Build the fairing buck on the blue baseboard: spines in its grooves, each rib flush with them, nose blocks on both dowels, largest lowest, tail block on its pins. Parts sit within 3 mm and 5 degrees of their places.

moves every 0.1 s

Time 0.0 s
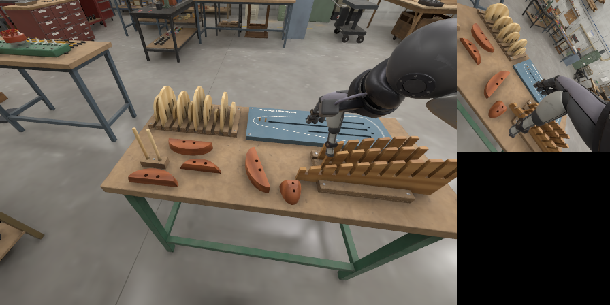C546 R545559320500600500497500600080t513490603i518589604m503590605r489590602e600547255

R499499500
R499497500
R499491500e500492500
R499482500e500483500
R498473500e500475500
R498468499e499472500
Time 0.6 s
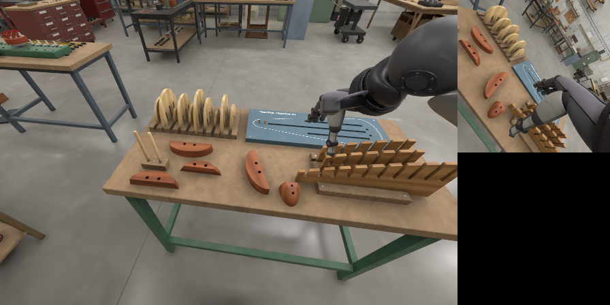C546 R545559320500600500497500600080t513490603i518589604m503590605r489590602e599547255

R498471499e499473500
R499474500e500475500
R499475500e501475500
R499476500e501475500
R499481499e502478499
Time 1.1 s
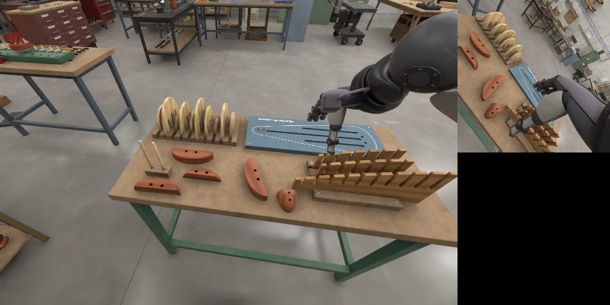C546 R545558320500600500497500600080t513490603i518589604m503590605r489590602e599546255

R499489500
hold
R499499500
hold
hold
hold
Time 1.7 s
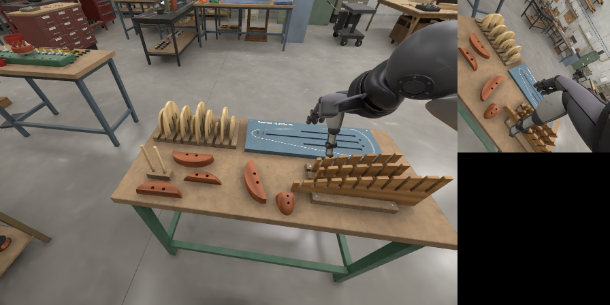C546 R545560320500600500497500600080t513490603i518589604m503590605r489590602e600547255

Rr500498500
Ri501500500m501500500r500479500
Ri502500500r501454487
Rm502500500r502450465
Rr502466454
Rr501489468
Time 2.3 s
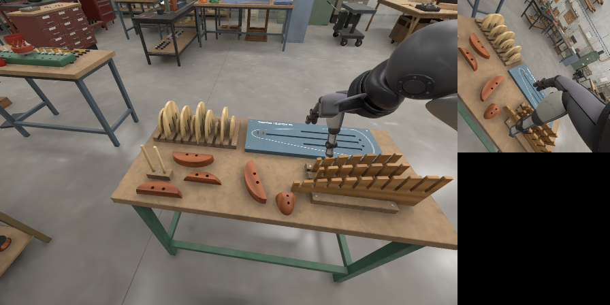C546 R545560320500600500497500600080t513490603i520589604m505590605r491535571e600547255

Rr501498485
hold
Rt500505501i500492501m500495500r500500498
R499497500t500512501i500485501m500488500
R499495500m500488500
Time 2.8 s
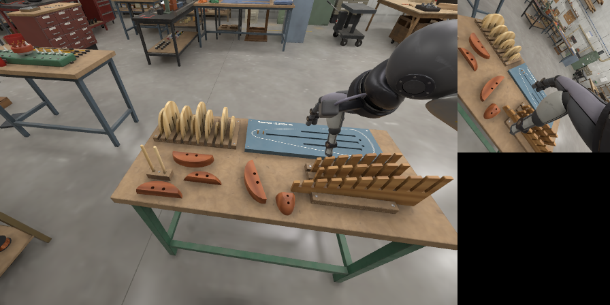C546 R545559320500600500497500600076t513494604i520581606m505585605r492534556e600547255

Rt500512500i500489500m500488500
R498497500t500512500i500489500m500488500
Rt500513500i500488500m500488500
Rt500513500i500488500m500488500
Rt500511500i500495500m500489500
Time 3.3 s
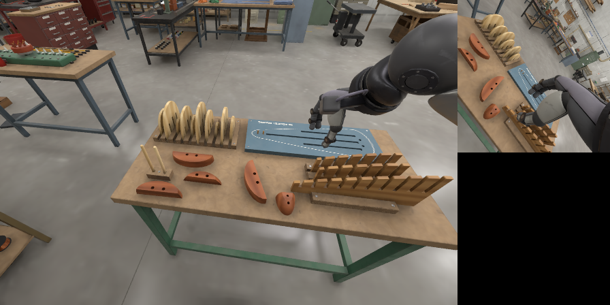C546 R544558320500600500497500600038t513513605i520563606m505566605r491534556e599547255

Rt500503500i500495500m500495500
Rt500503500m500496500
Rt500504499i500496499m500497499
R498499499t501519495i499490498m500490497r500500498
Rt500505499i500497499m500497499r500500499
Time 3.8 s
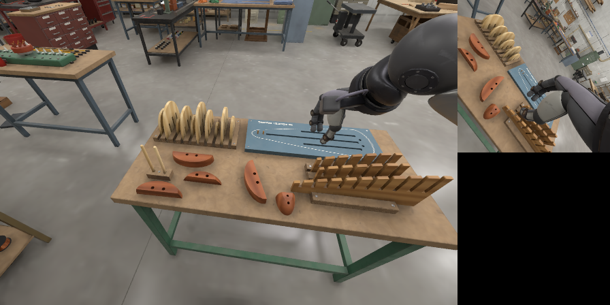C546 R544558320500600500497500600020t513523603i519555605m505556604r491534555e599546255

Rt501514496i499493498m500493498r500500498
Rt499491502i501506501m500505501r500500501
hold
Rm500506502
Rm500502501
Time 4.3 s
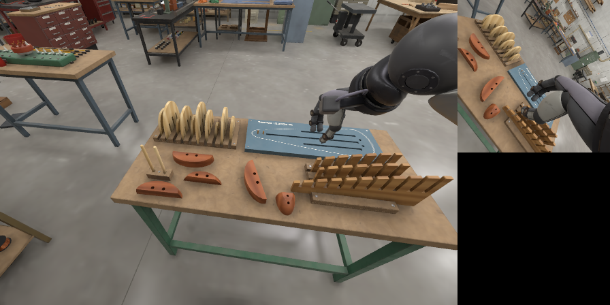C546 R544558320500600500497500600023t512522604i520557605m505558605r491534555e599546255

R499499501
R500498505502501501500
R501497511505502502500
R504495520508503503500
R507492529512505504500
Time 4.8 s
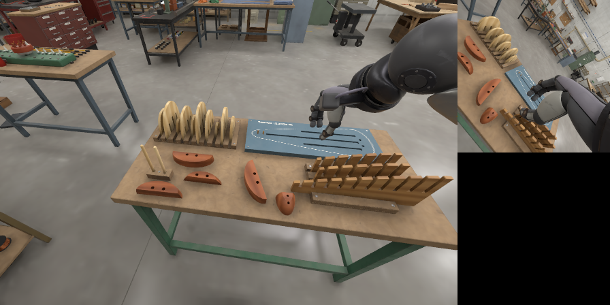C546 R545557324498600505498495600025t512520604i520558605m505558605r491534555e599547255

R511489537516506505500
R516486544520507505500
R521483549524507504500
R527481554527507503500
R532479555529506502500
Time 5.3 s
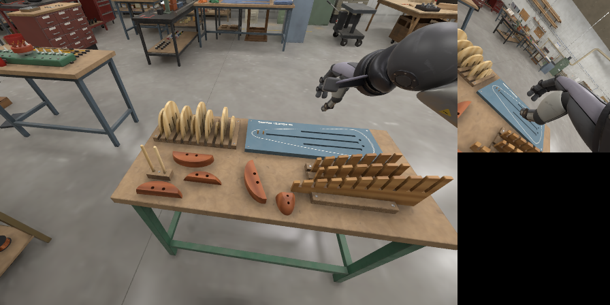C546 R552551344493594534509467594025t512520604i520558605m505558605r491534555e600549256

R537477555531505499500
R541476552533503495500e504510498
R542478548534501491500e503510500
R540480541533498486500e504511498
R535480534532494481500
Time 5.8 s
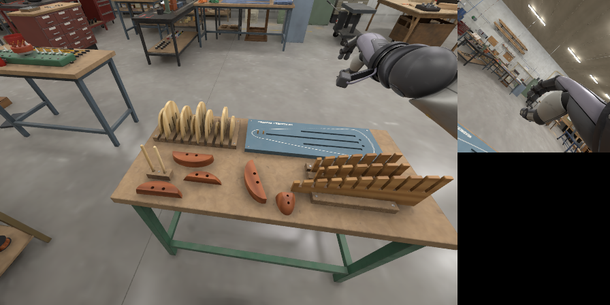C546 R570541367501568573508427568025t512520604i520558605m505558605r491534555e601553256

R527481528529489475500
R520487521526486469500
R513498516520484466500
R504508511513484467500
R496517509506485469500e498504509
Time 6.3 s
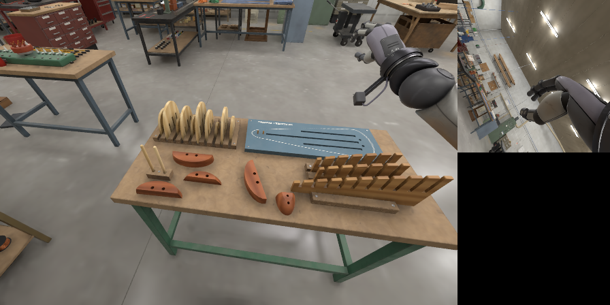C546 R579536378506537593462415536025t512520604i520558605m505558605r491534555e602558258

R492525508500486470500e497504510
R495533508493487475500e496503512
R504536508484489486500e495501513
R513536506476493498500e494498513
R521537504470498506500e494499513
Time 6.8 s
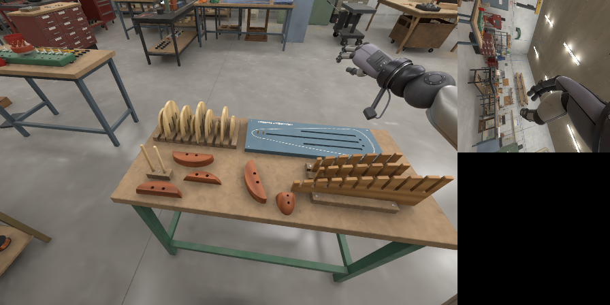C546 R579550381500548588433434535025t512520604i520558605m505558605r491534555e600558263

R527538500467504509500e494498512
R532539497465510510500e494498512
R536539494464515510500e493498512
R539537491465520510500e493498511
R540534488468523510500e494499511
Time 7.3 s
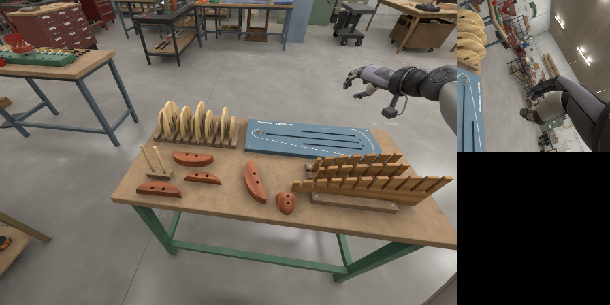C546 R593568379500584554450453573025t512520604i520558605m505558605r491534555e597558268

R540531485470526509500e494499509
R539527483473527508500e494500509
R536523483476527507500e494501508
R533519483480526506500e495500507
R528515484484524504500e496499506
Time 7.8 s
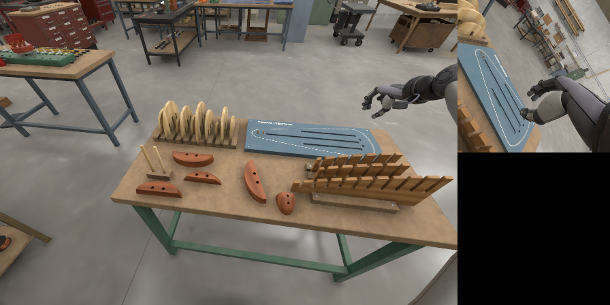C547 R610581371502599516488484598025t512520604i520558605m505558605r491534555e595558272

R524512485487522503500e497499505
R519508487490518502500e497499503
R513505489492514502500e498500504
R508503493495509501500
R503501496
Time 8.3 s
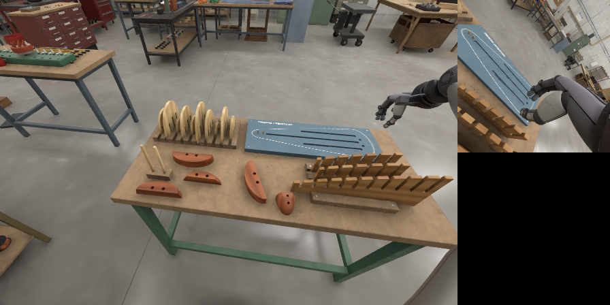C546 R618585366500600501514499599025t512520604i520558605m505558605r491534555e594557273

R501500498499502500500
hold
hold
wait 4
R498498498
hold
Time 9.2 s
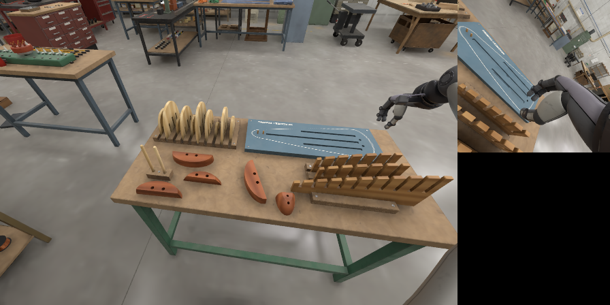C547 R619585365500600500515500599025t512520604i520558605m505558605r491534555e594557273

hold
hold
hold
R499512500
R499525501
R500538501
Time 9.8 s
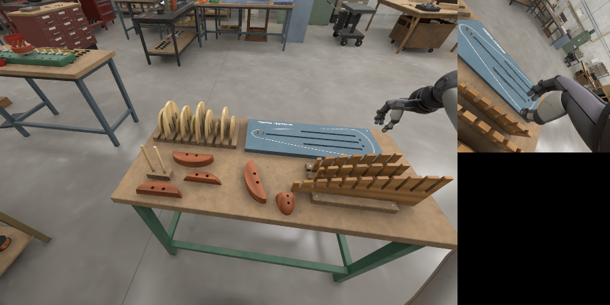C546 R619590366500600500515500599025t512520604i520558605m505558605r491534555e594559273

R500544501500499500500
R500546501
R499546501
R499544501
R499539500
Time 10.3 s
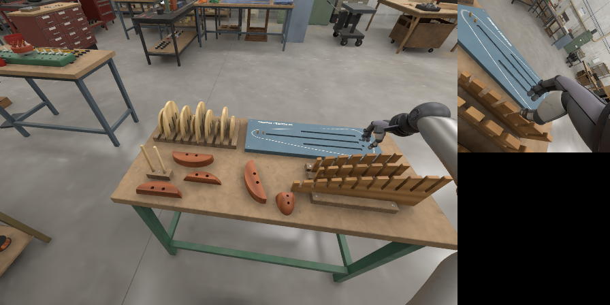C547 R619610366500600500515500599025t512520604i520558605m505558605r491534555e596565272

R499525500
R499512499
hold
hold
R499499499500500499500
hold
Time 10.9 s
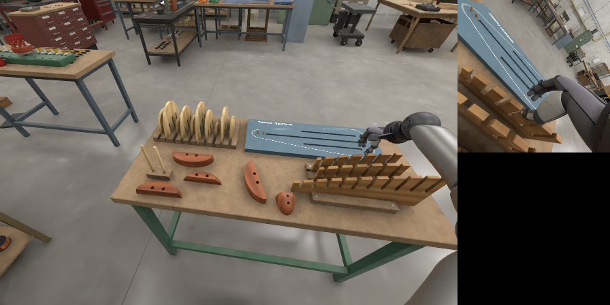C546 R619615366500600500515500599025t512520604i520558605m505558605r491534555e596567272

hold
hold
R498507500
R498515500501500500500
R498522500
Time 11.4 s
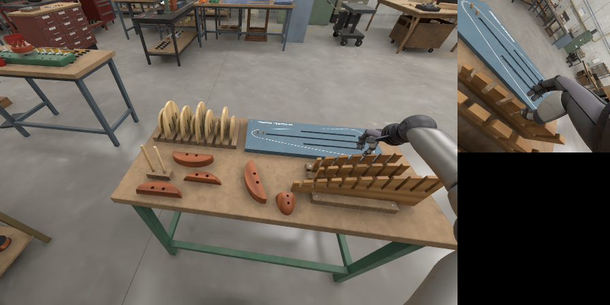C546 R619618367500600500514500599025t512520604i520558605m505558605r491534555e596568272

R498523499
R499521499e500511502
R498516499
R499509499
hold
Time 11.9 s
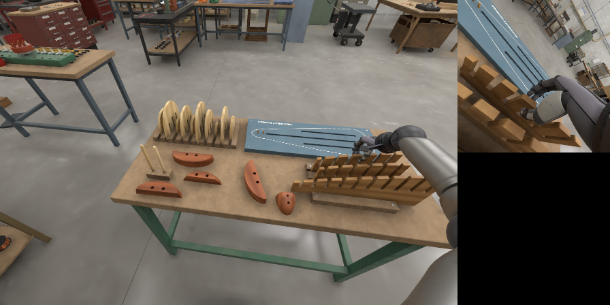C547 R619626367500600501514499599025t512520604i520558605m505558605r491534555e596571272

hold
Rt501503500i500496500m500496500
Rt501504500m500495500
Ri500495500m500495500
Rt500504500i500495500m500495500
